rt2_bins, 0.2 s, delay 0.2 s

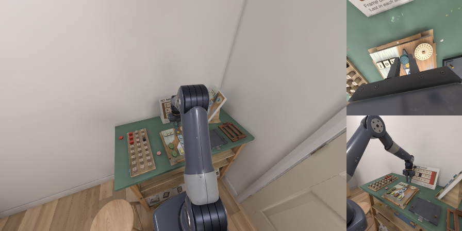R 580 -110 76, 0 0 -100, 0 -100 0, 24. Base. Camera 21 124 702, 71 -26 -65, -35 -94 0

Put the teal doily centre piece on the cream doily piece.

0 126 117 124 128 128 128 254 128 128 128
